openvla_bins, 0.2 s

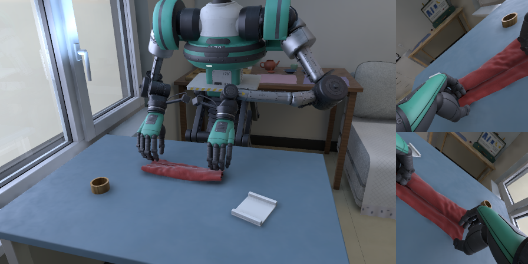R -134 75 987, 8 92 38, -30 39 -87, 33, tips 15 23 125, 21 70 125, 4 70 125, -12 70 121, -28 71 109. L 54 98 920, 1 92 40, 29 -39 87, 26, tips 15 -26 125, 21 -67 125, 4 -68 126, -12 -68 122, -27 -70 109. Base. Camera 478, -3 -92 -39

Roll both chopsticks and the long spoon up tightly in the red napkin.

128 132 130 128 128 128 70 128 132 126 128 127 127 128 129 127 128 128 128 128 128 128 129 132 130 128 128 128 67 128 127 129 128 129 128 128 129 128 128 130 128 128 130 128 128 128 128
